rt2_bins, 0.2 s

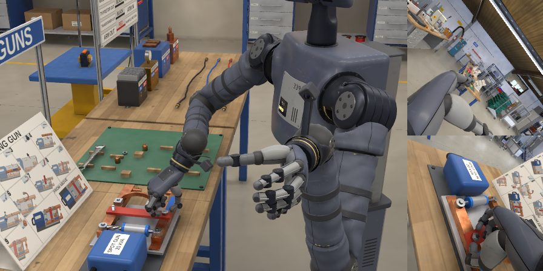R 423 -129 55, 0 0 -100, 98 19 0, 15, tips 17 26 106, 17 69 108, 6 44 73, -10 41 64, -21 39 57. L 462 489 501, 100 7 4, 8 -99 -11, 96, tips 15 12 123, 21 -106 124, 4 -106 125, -13 -107 122, -28 -104 102. Base. Camera 737 1124 872, -30 -86 -41, -94 33 -1

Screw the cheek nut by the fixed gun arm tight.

0 129 128 128 128 128 176 222 129 130 128 128 125 128 128 128 128 128 127 129 128 128 129 128 128 128 128 128 128 0 128 128 128 128 128 128 128 128 128 128 128 128 128 128 128 128 128 128
